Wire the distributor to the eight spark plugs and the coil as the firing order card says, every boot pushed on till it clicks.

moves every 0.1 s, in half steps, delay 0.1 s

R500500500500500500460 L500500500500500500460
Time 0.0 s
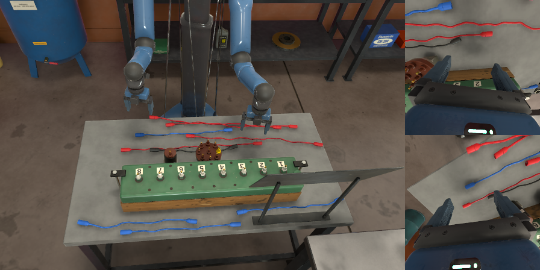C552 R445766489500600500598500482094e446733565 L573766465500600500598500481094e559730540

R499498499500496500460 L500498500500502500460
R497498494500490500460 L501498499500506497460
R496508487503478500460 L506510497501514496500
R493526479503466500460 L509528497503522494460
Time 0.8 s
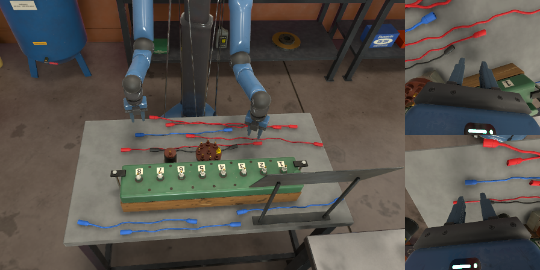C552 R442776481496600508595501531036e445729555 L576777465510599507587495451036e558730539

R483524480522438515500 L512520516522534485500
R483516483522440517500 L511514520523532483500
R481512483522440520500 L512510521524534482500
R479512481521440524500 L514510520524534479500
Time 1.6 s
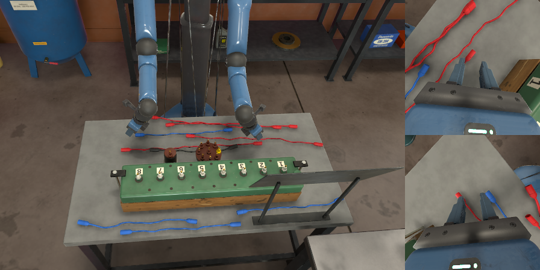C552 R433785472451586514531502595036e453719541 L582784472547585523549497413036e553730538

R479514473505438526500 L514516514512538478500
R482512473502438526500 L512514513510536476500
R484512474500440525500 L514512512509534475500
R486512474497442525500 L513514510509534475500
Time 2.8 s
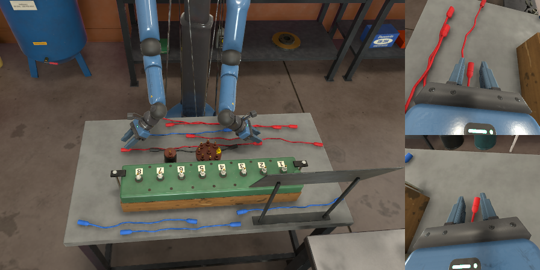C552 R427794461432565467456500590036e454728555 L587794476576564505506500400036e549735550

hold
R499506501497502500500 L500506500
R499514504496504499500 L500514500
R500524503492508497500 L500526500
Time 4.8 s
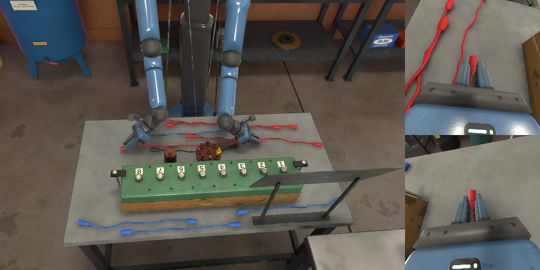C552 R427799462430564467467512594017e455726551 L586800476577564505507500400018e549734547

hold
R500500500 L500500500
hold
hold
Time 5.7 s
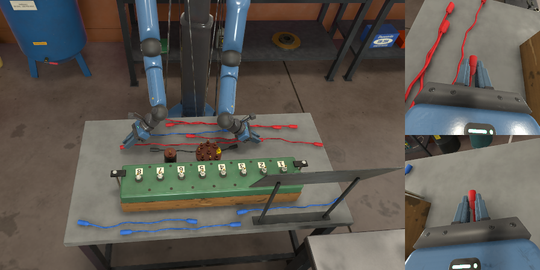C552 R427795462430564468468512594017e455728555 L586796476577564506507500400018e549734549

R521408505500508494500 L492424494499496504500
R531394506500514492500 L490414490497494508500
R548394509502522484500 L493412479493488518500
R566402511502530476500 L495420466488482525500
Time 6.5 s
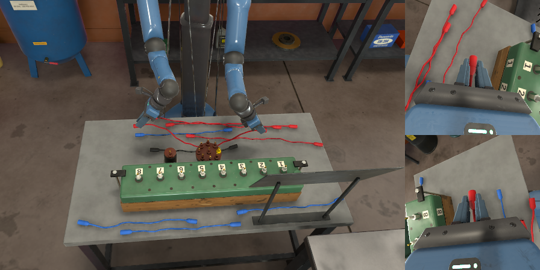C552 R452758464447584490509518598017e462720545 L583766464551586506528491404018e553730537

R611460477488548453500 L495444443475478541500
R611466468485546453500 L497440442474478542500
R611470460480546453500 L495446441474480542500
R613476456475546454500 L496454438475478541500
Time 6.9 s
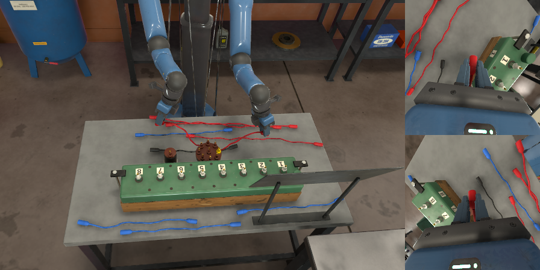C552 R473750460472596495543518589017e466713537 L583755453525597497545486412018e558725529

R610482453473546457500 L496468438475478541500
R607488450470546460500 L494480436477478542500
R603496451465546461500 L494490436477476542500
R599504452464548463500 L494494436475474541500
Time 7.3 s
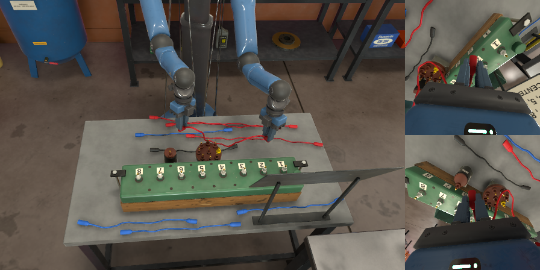C552 R496746450498598480575515565017e470708534 L581748439496598481563488423018e566719522

R587516455462548467500 L494494436472474538500
R577526456461548471500 L494494436471474536500
R569546462461546477500 L495506441472474535500
R557560467464542479500 L498520446475476529500
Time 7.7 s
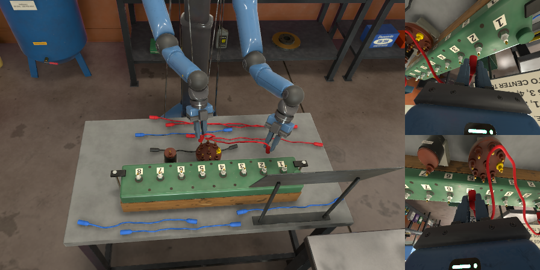C552 R515749439508587452595508531017e475710539 L580746424474588460579496439018e571716521

R539564480475528485500 L499536465481484518500
R520558489485514493500 L500542483489492508500
R507540496 L500530494494496503500
R501520501 L497516500
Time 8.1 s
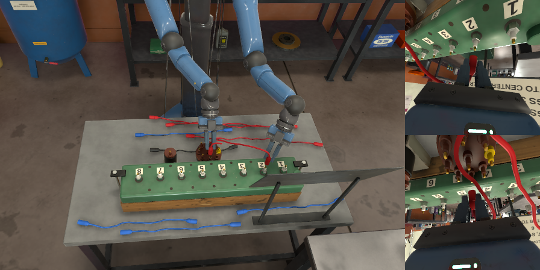C552 R524764434504575434600502508017e481710541 L580754416467576445586501450018e572718523

hold
R499502501
R500500500
hold
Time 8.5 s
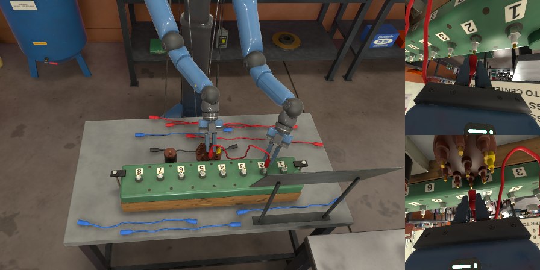C552 R524765434504575434600502508017e481710541 L580755416467576444587501450018e572718524

hold
hold
hold
R500502503499500499500 L501502501501500501500
R501508504500500497500 L501508501504500504500
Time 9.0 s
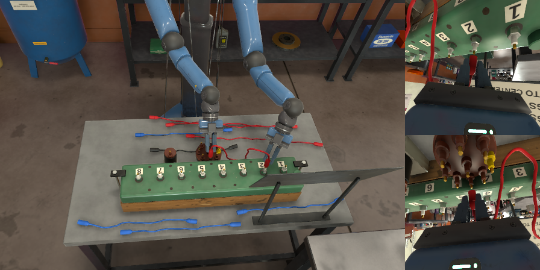C552 R524765434504575434600502508017e481710541 L580755416467576444587501450018e572718524

R501514504500500497500 L501514501504500504500
R500520503 L500520500
R499526501 L500524500
R500526500 L499526501
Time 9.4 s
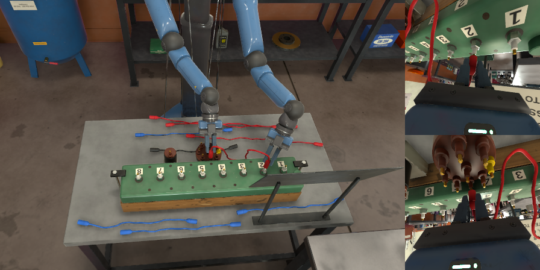C552 R524768435505575434600500508017e481710541 L580758416465577446586504450018e573717523

R500526500 L499526501
R501528501 L499526501
R500534500 L500532503
R499536501 L500534500506502500500
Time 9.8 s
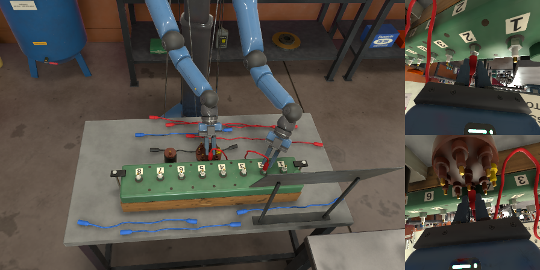C552 R524772435505574432600500508017e482708540 L580762416466576444587503450018e572717523

R499540501 L500540500
R496544501 L500544500
R496546501 L500544500
R496548501 L501544499
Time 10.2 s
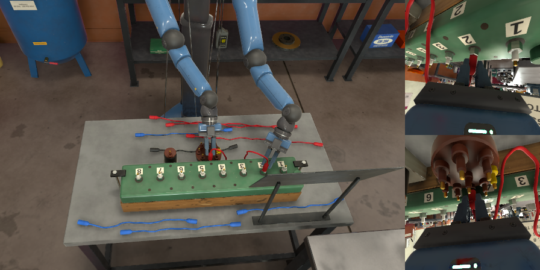C552 R524772435506572431600500508017e482707539 L580763416465575443586502450018e573717522

R493548501 L501546499
hold
L503548500
hold
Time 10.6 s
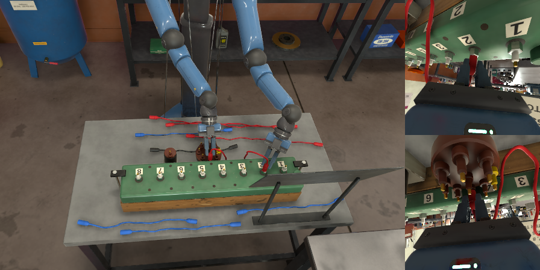C552 R524773435507571430600499509017e482708539 L580763416465574443586502450018e573717522

hold
R493544501511502503500
hold
hold
R499524501511500503510 L501528501510500499511
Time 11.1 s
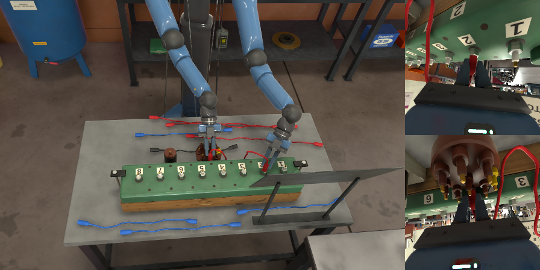C552 R524773435507571430600499508017e482708539 L580763416465574443586502449018e573717522

R500508500511500503507 L500510503
R501506501 L500506503510500499500
R500502500
R500490506 L501488507
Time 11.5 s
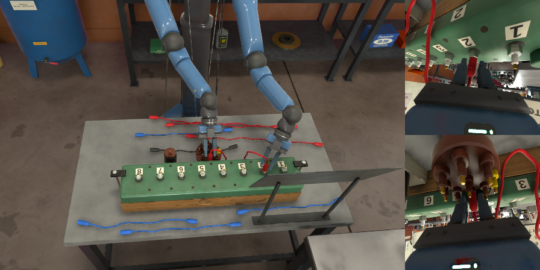C552 R525775435506574433600500508027e481710540 L580765416465576446586504450029e573718523

R497488511 L502482517501500499500
R495484515501500501500 L505478534504504496500
R493482521504498501512 L505480548511508492507
R482478536511490503500 L495500561519514485500
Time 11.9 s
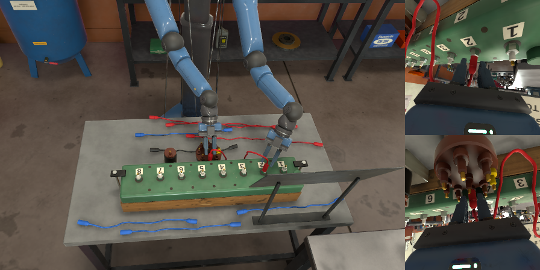C552 R524772437505575434600500508024e480711542 L581762420465578448586504449029e573719525

R467476549521480507500 L482520573526522478500
R449488554531470512500 L470532579530526474500
R435502554539462515500 L465538579532526472500
R425516552542458518500 L463540577530524471500
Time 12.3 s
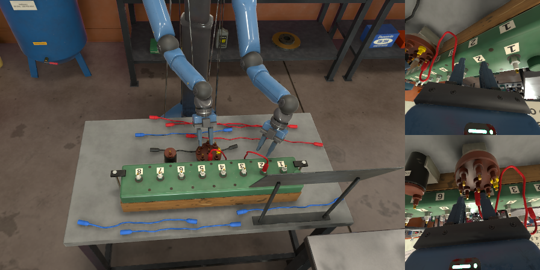C552 R518768446510584447597503522036e474719548 L578764435472590467578501437036e569723529

R421524548541456522500 L465536576529524469500
R418530548539456526500 L465534576529526469500
R416532548539456529500 L467532576526526469500
R410534548538456530500 L466532577525524468500
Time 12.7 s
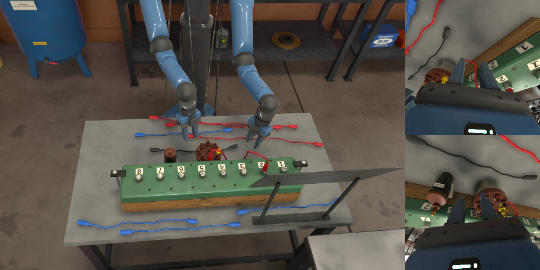C552 R501772457507597478584506554036e467719545 L570772452490599491565500424036e561727534

R407534548533458532500 L465530576523524467500
R407534548530458535500 L466530574522526465500
R407534545528456537500 L467532573521526464500
R407530542525456537500 L470530570519524462500
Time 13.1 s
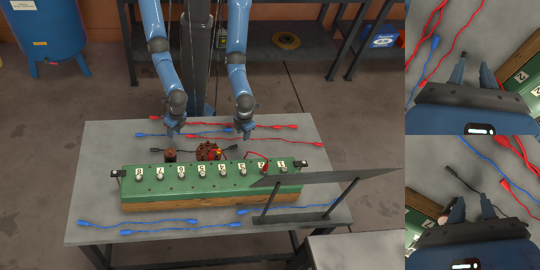C552 R481780468487599503560506580036e464718542 L563779468516598508549499413036e552732543

R407528542522456540500 L470526570518524464500
R407524542518456541500 L470524567515524464500
R409520541515456541500 L472522566515524464500
R412520538512456541500 L473524565512524463500
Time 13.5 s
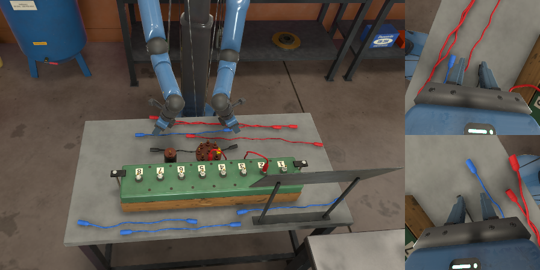C552 R458787478453588509525503597036e461724550 L556786485549586514529499404036e546736556

R420524532506458538500 L475528558509522466500
R437528524504468530500 L481532541506516477500
R460532516502478520500 L487532524504510487500
R480526508500488511500 L496524510502504493500
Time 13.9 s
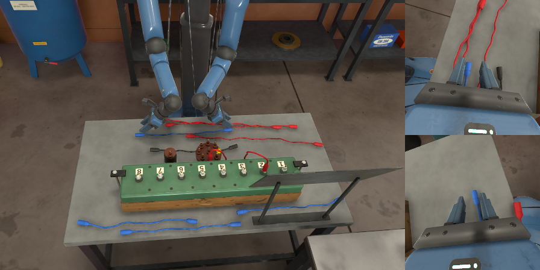C552 R443792485432573498497500600036e458730560 L551792496568573510515500401036e544737562

R494516503 L500514503
hold
R500502500500500500500
hold
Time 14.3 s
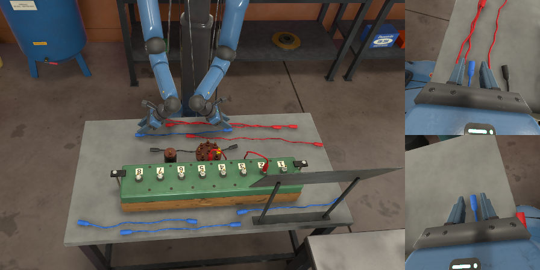C552 R441795485430571495493500600036e458730561 L551794497570571510514500401036e544737562

hold
R500506500 L499506499
R499514499 L499516499
R499522499 L500526497
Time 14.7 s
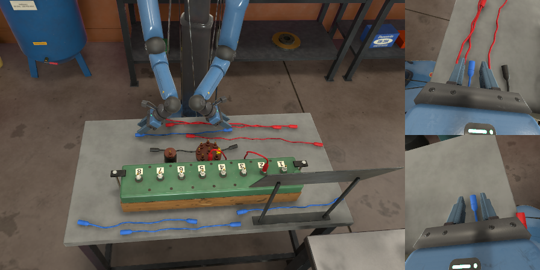C552 R441796485430571495493500600036e458730560 L550795497570571510514500401036e544737561

R499530499501498501500 L500534497501498499500
R500534497 L499536499500498497500
R500532497500498500464 L500534500500498497464
R500522500 L500524500
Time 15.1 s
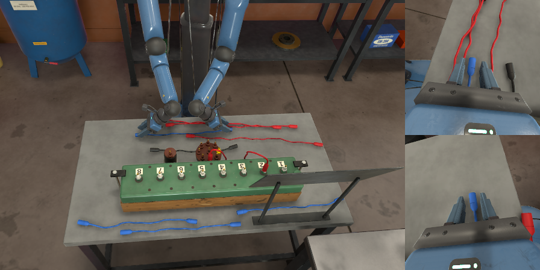C552 R441802485429570495492500600036e459729558 L550802496571570511515500401036e542737559

R500510500 L500512500
R501504501
L499502501
hold
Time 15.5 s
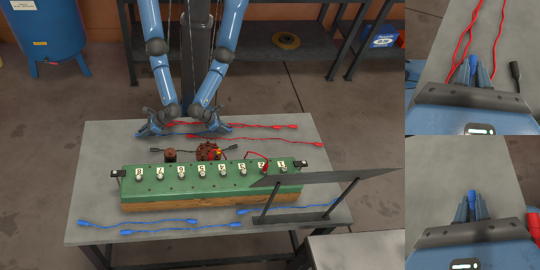C552 R441805485429571494492500600018e460728556 L550805496571570511515500401018e542736557

R500500500
R500496500 L500498500
R500492500 L500492500
R500484500 L500484500
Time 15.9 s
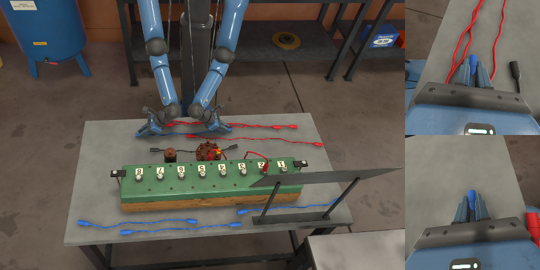C552 R441804485429571494492500600018e460728557 L550804496571570511515500401018e542736557

R499478501 L500478503
R500476500 L500476503
R499478501 L501478501
R499486501 L501488499
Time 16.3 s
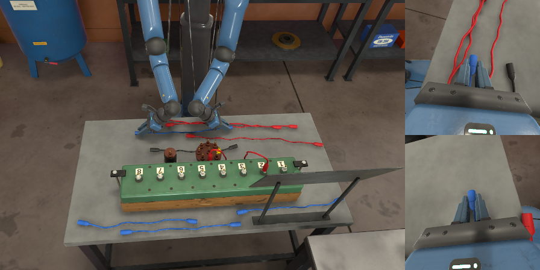C552 R441800485430571494492500600018e459730559 L550800496571570511515500401018e543737559

R500496500 L500496500
hold
hold
R500490500 L500488500
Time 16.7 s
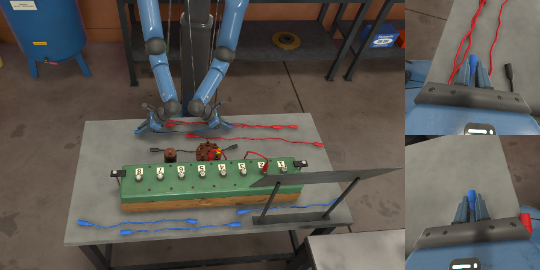C552 R441799485429571494492500600018e459730559 L550799496571570511515500401018e543737559

R500476500 L500474500
R501456501 L501452499497502503500
R504438501499502499500 L503432494493506504500
R510420499499506496500 L506424486484512512500
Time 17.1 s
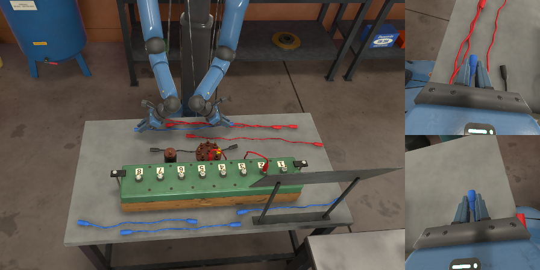C552 R441792485430571494492500600018e458731561 L550792496570571509514499401018e544737561

R520408495497508489500 L508428476475518524500
R537412489495516477500 L508450468470526532500
R553426485492522469500 L505476462467532538500
R565446479488528462500 L499492459468534542500
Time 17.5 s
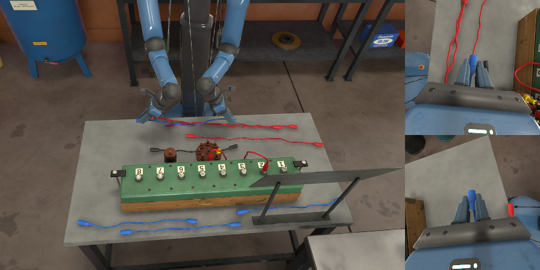C552 R447774483439579497502504600018e458731562 L552779490554583485500482402018e549739571

R573466475487530457500 L491494456472532546500
R576472472485530456500 L477476453481524549500
R577468470484530454500 L463450450491514551500
R578464466482530456500 L453428451502500542500
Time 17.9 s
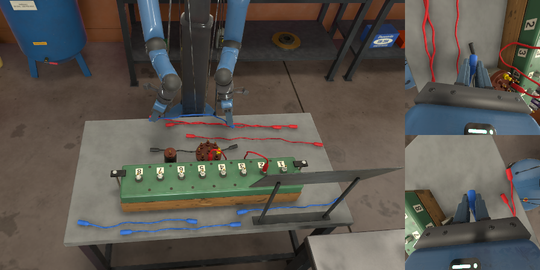C552 R465764477471596498529511595018e460726553 L547773479512592462492462408018e552739578

R577464465482530456500 L447414454512486536500
R577470462481530457500 L447410451518480533500
R574478459480530459500 L449414444519478531500
R574488459477530459500 L452424430515480533500
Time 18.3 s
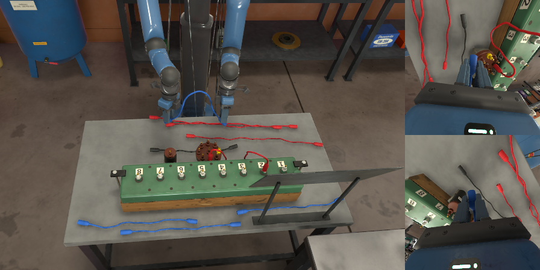C552 R482758468500599486554511584018e460724549 L535754468492596472513473405018e549736554

R570498460477532459500 L456436417509484536500
R567508463474532461500 L462452403504488538500
R564514463472532463500 L467468393499492540500
R562518463471532464500 L468482389498492541500
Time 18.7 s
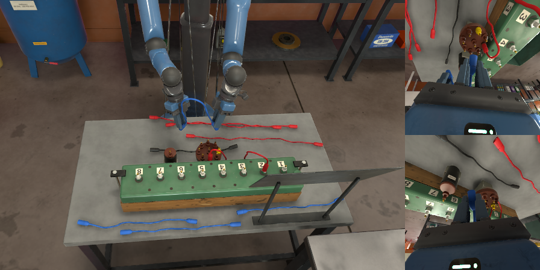C552 R495758460521593468573507568018e460725552 L527744450471593475527483405018e549729537

R557520462468532467500 L471490386496490540500
R559524454468532470500 L471502386498486538500
R558526447469530474500 L472512391499482537500
R548518440479520484500 L476526406499480531500
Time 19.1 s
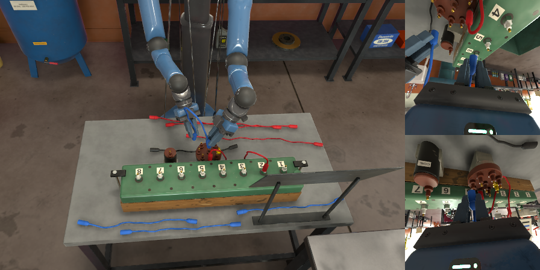C552 R510764449531574440589499545018e462728558 L520743423445579471540495409018e552716517

R537512440489508494500 L482540423500482525500
R524508450 L488550450501486516500
R516506465 L495550474500492508500
R509502480 L496538493
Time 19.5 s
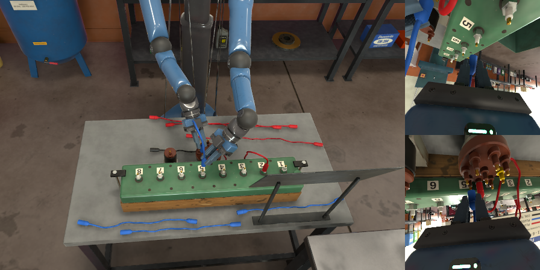C552 R516766438531570435591498542018e466724551 L517751411438571467549502413018e552709511

R504500493 L497520500
R501500499
hold
hold
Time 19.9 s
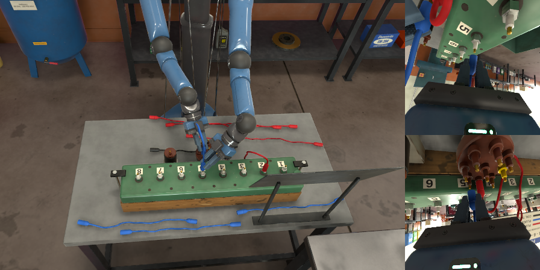C552 R517766436531570435591499542018e468721548 L516754410438571466549501413018e552709510

hold
hold
R499502501500500494500 L501504501500498497500
R497504503500500489500 L503506503501498496500
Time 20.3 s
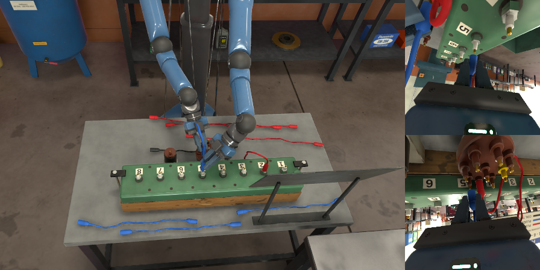C552 R517766436532569435591497542018e467721548 L517755410439571466550501413018e552709510

R496508501 L500508503
R496512501 L500512503
R499518501 L501518501
R501524501 L503522500
